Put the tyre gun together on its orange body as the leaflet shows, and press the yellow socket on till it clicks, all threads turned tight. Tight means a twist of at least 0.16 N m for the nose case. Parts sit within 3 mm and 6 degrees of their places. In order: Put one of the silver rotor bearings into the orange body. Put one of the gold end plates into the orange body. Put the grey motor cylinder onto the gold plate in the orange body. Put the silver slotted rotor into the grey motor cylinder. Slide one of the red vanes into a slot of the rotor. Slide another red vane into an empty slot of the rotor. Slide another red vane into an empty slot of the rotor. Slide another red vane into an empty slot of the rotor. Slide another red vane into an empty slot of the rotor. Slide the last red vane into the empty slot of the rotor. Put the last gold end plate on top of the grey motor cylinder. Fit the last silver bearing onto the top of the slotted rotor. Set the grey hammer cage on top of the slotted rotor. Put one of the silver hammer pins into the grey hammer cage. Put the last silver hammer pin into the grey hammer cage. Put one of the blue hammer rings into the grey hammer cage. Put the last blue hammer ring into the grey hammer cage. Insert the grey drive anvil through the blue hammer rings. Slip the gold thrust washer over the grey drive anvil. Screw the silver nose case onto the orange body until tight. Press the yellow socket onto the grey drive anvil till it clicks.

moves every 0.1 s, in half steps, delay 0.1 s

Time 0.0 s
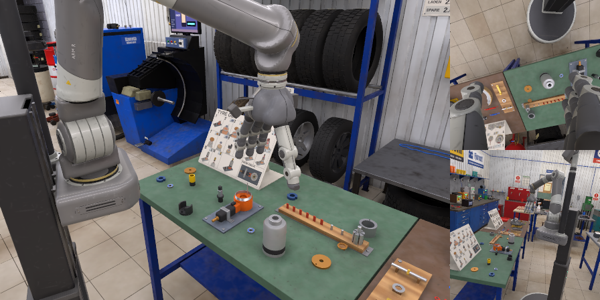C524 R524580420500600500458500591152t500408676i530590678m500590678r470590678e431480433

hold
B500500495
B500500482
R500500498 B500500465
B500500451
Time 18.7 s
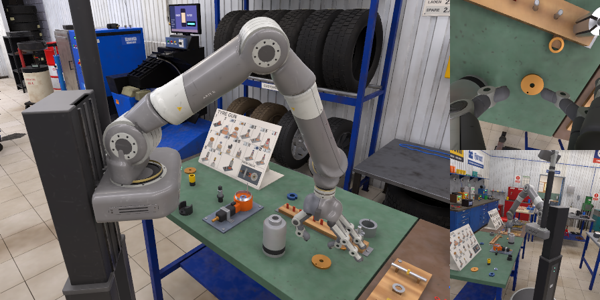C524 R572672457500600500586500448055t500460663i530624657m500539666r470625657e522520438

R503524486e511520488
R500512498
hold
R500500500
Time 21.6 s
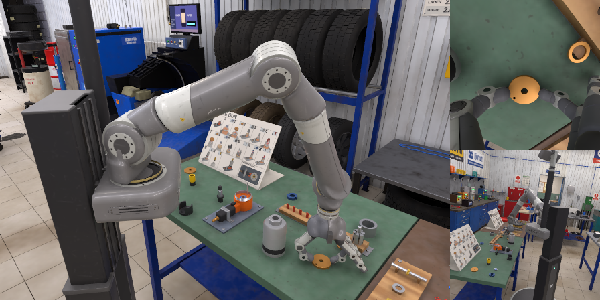C524 R574684453500600500599500487049t500462660i530616664m500535664r470617664e527531432

Ri500499501m500496498
Rt500504499i500497502m500495498r500498501
R500498500i500497502m500494498r500498502
Rt500505498i500497502r500497503
Ri500496503m500496499r500496503
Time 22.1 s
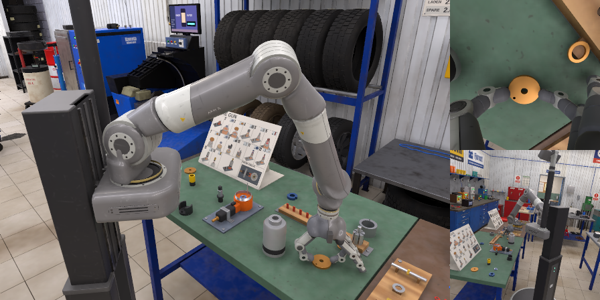C524 R574684453500600500599500487048t500462660i530614665m500534663r470614665e527530432

Ri500496503m500495498
R500498500i500496502m500493498
Rt500506498m500492497r500497502
R500498500i500496502m500491497r500496502
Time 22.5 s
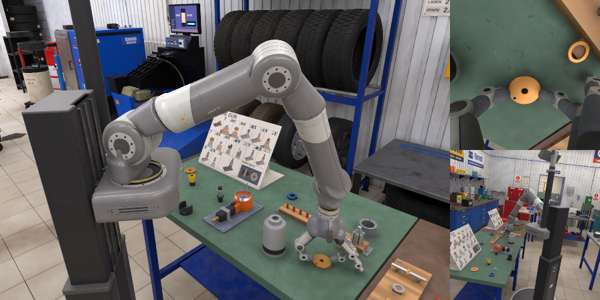C524 R574684453500600500599500487048t500462659i530610668m500534663r470610668e527530432

Rt500507498i500495503m500490496r500495503
hold
R500498500m500488495r500497502
Rt500508498m500487495
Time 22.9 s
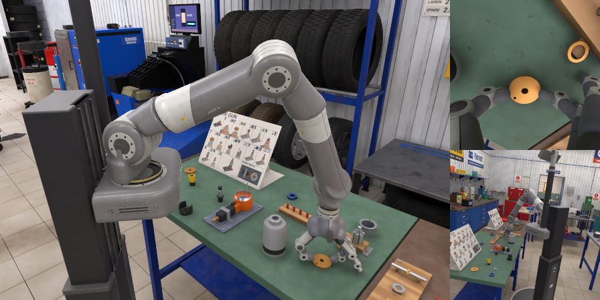C524 R574684453500600500599500487048t500463660i530605671m500534663r470605671e527530432

R500498500i500498501m500486494
R500496500t500509497i500498501m500485494r500498501
R498494500t500510497i500497502r500497501
R498490500t500511496i500497502m500484493r500497502
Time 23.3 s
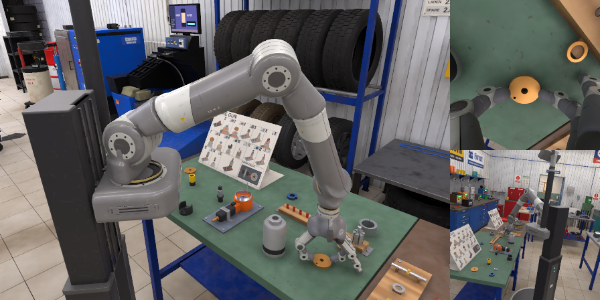C524 R574683453500600500599500487048t500462660i530603672m500534663r470603672e527530432

R500486500i500497502m500483493r500497502
R502484500i500497502m500482493r500497502
R500482500t500512495i500496501m500481492r500497501
R500482500
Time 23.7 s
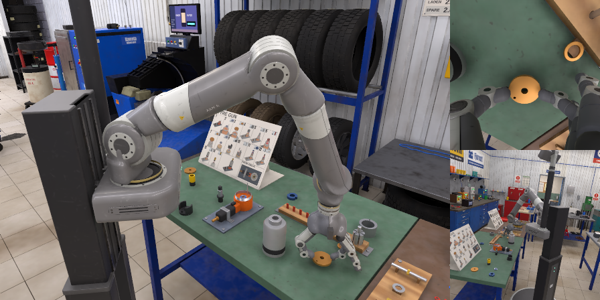C524 R574680453500600500599500487048t500463660i530600674m500534663r470600674e526528431

R500488500i500497501r500497501
hold
hold
R500486500500492500500i500499501r500498501
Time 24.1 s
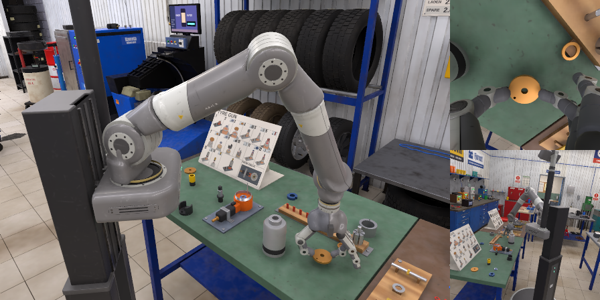C524 R574678453500600500599500487048t500463660i530596675m500534663r470597675e525526431

R498470502500482500500
R494452508500470500500
R487440515500458500500
R481432525500448500500e469458487
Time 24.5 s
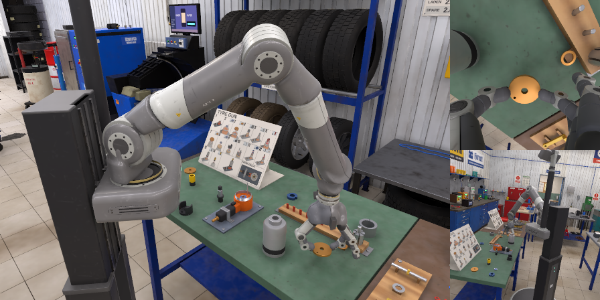C524 R573671454501600500600499505048t500463660i530595676m500534663r470595676e522522430

R472434537500440502500e468460489
R466442546500434502500e470462497
R461450554500430500500e472466503
R457458558500428500500e478472507
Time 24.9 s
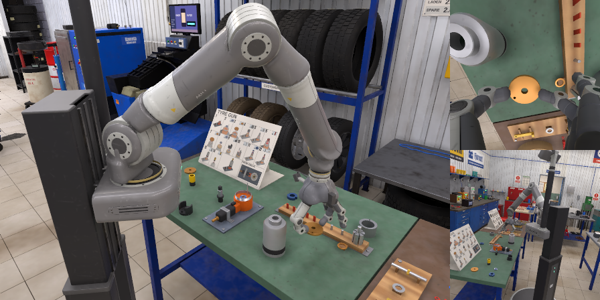C524 R567657463501600500586499551048t500463660i530595676m500534663r470595676e515512428

R455466562500426500500t500512496i500499500m500480491e484480507
R453474564500426502500
R453478564500424502500
R451484566500422500500
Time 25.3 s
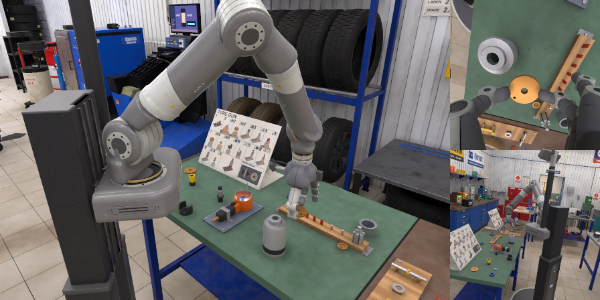C524 R556650477501600500543499590048t500462661i530594676m500533663r470595676e510507430

R451488566500422500500
R451490568500422500500
R451494568500422502500
R451496566500422502500e513512517
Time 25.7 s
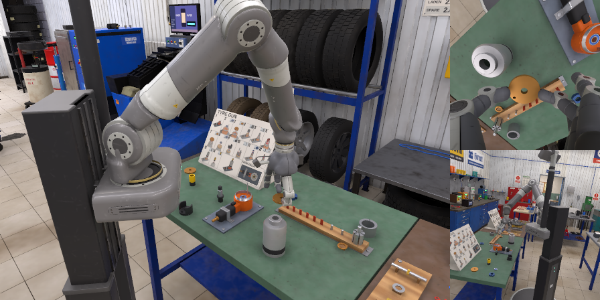C524 R545647492501600500482500598048t500462661i530594676m500533663r470595676e509505434

R451498566502424500500e515514517
R451502566502426500500
R451504566500428500500
R449506570500430500500
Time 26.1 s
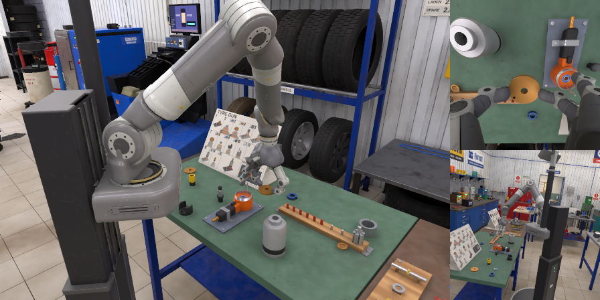C524 R534648507500600501430499571048t500462661i530594676m500533663r470595676e513508439

R449508568502432502500
R451510564502436502500
R453514564502440500500
R459516558500450500500e516526545
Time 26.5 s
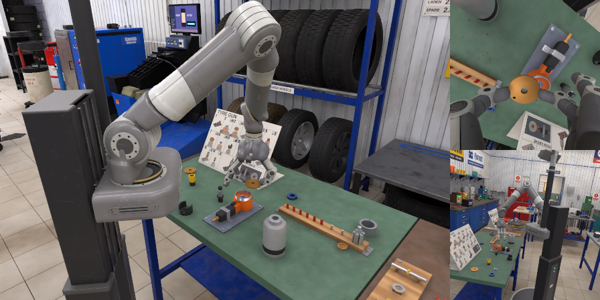C524 R523650522499600501404499526048t500462661i530594676m500533663r470595676e517512449

R466516546500460500500e514526539
R477514529502474500500e511520525
R487512513502486500500
R496506506500492500500
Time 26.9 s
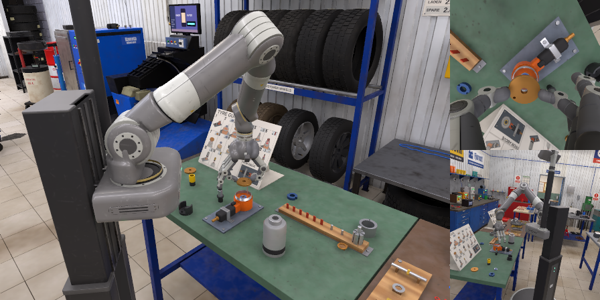C524 R517654531499600501400499499048t500462661i530594676m500533663r470595676e520517457

R498500502500498500500
R500498500
hold
hold
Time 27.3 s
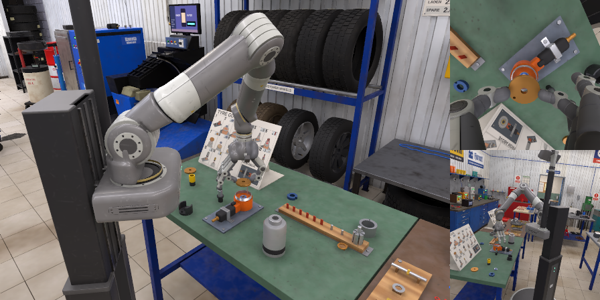C524 R516654531499600501400499497048t500462661i530594676m500533663r470595676e520518458

hold
R500502500500498498500
R500506502498498498500
R498508502
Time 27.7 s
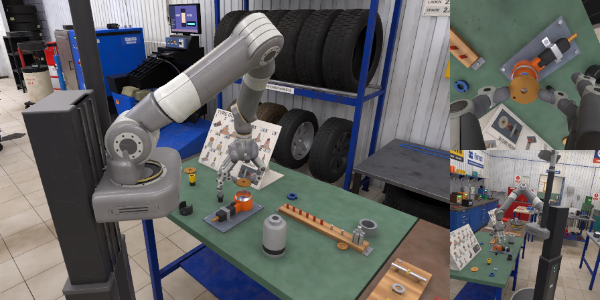C524 R517655531499600500400499496048t500462661i530594676m500533663r470595676e520518459

R500508500
R500506498
R500506500
R500506500
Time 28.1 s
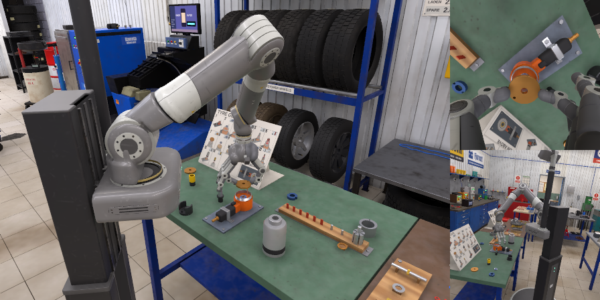C524 R516657531500600500400499497048t500462661i530594676m500533663r470595676e521519460

hold
R500500500
hold
hold
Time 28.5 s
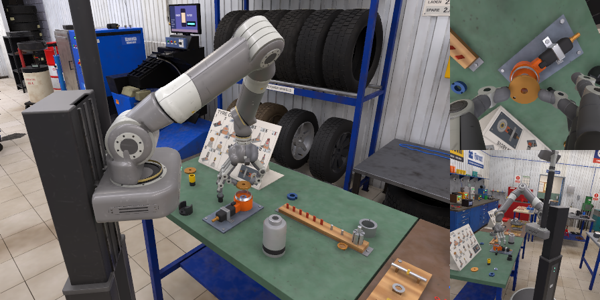C524 R517658532500600500400500496048t500462661i530594676m500533663r470595676e521520461

R500506500
R500514500
R500522500
R500528500
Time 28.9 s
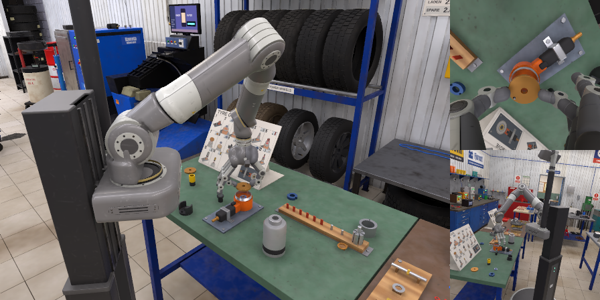C524 R516660532499600500400499496048t500462661i530594676m500533663r470595676e522521462

R500528498
R500524500
R498520500
R500514498
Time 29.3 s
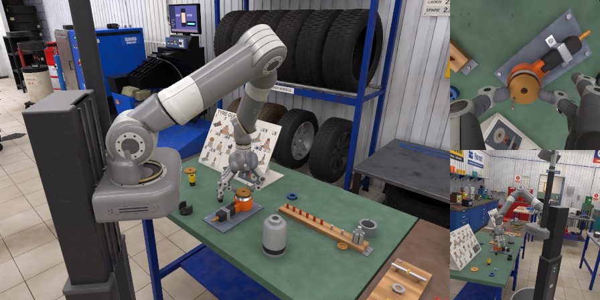C524 R516666532499600500400499497048t500462661i530594676m500533663r470595676e523524464

R500508500
R500506500t500509497m500485493
Rt500503499m500495498
Rt500499501m500500501
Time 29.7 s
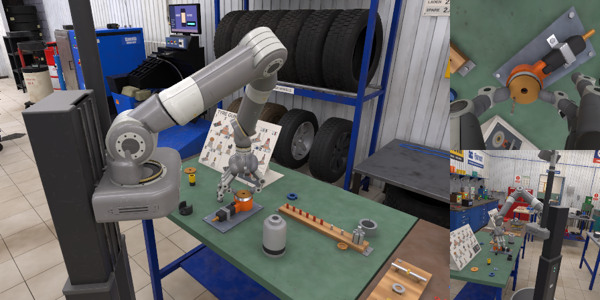C524 R517668532500600500400500497048t500462661i530594676m500533663r470595676e524526465

Rt500497504m500502504
Rm500503505
Rm500503504
hold
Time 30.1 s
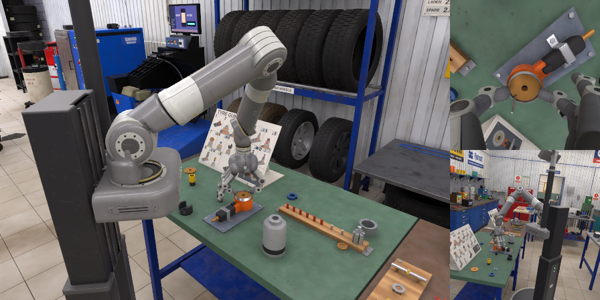C524 R517668532500600500400500496048t500462663i530594676m500533665r470595676e524526465

Rm500504503
Rm500505503
Rt500496501
Rm500506503
R498500500t500496500m500507503
R498490500t500497499
R498476500t500499500m500507502
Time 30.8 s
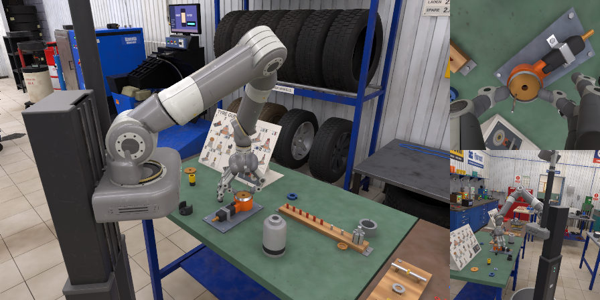C524 R517667532500600500400500496050t500460664i530594676m500534667r470595676e524525465

R500464498t500499503i500507497m500502500r500507497
R500460498i500516491m500500499r500516491
R500460500t500500501i500517491r500517490
R500466500i500516490m500500499r500516489e491482484
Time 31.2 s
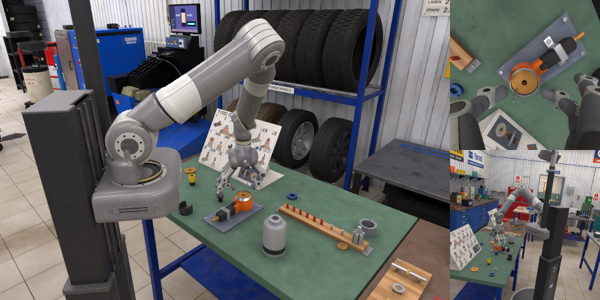C524 R516660531500600500400500496058t500458666i530601673m500539669r470602673e521521462

R500474500i500514490r500513490e495488486
R500486500i500511491r500510492e496494494
Ri500508494e500498498
R500500500r500504497
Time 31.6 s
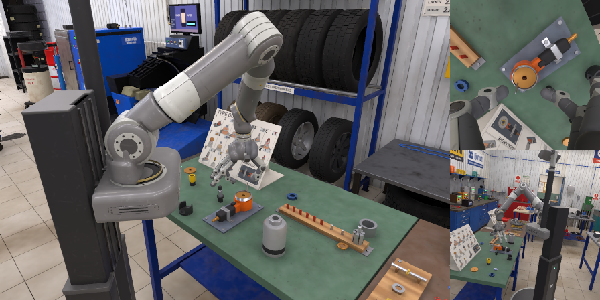C524 R516654531500600500400500496057t500458666i530620661m500539668r470620660e520517460

Rr500503498
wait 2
Rt500497502m500503502
Rt500486509m500514508
Rt500467513m500532512
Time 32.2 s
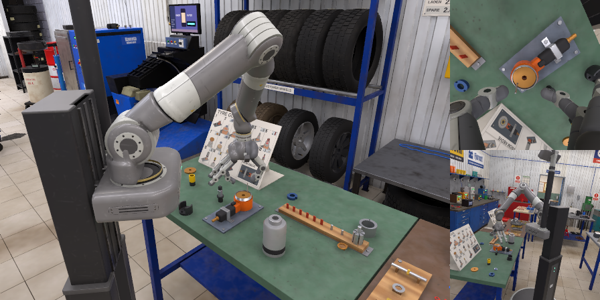C524 R516654532500600500400500496059t500458666i530624657m500540668r470625657e520517460

Rt500461509m500540508
Rt500467503m500533502
Rm500519498
Rt500492499
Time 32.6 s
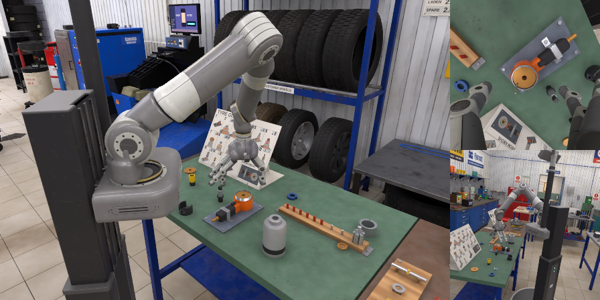C524 R516654531500600500400500496141t500418678i530624657m500583680r470625657e520517460

Rt500494498
Rt500496498
R506494498t500506499m500492500
R514484495500502500500t500510499m500488500
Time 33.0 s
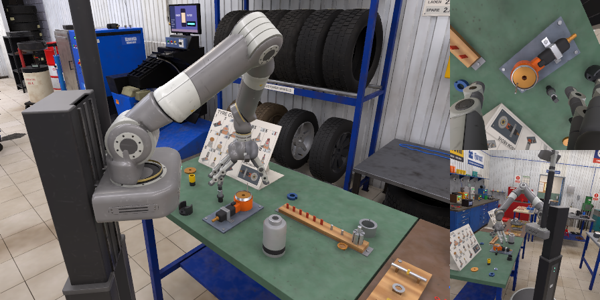C524 R516654531500600500400500496152t500409677i530624657m500590678r470625657e520517460

R531478485500506500500t500510499m500489499
R553480476500508500500t500509499m500489499
R573486471500512500500t500508500m500489500
R586494466500514500500t500507500m500487500
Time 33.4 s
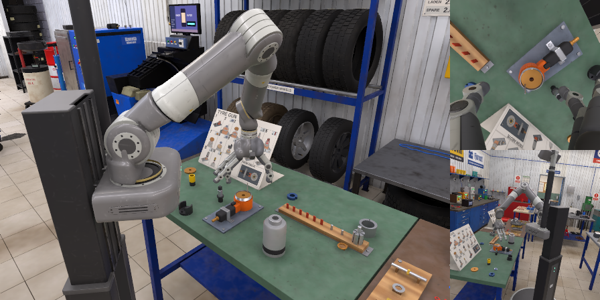C524 R523650528500600500400500500131t500421676i530624657m500575678r470625657e519516455

R590498464500516500500t500506499m500487500
R590500464500516498500t500507499m500488500e514518467
R588504464500518498500t500508500m500488500
R590506462500518500500t500509500m500487500
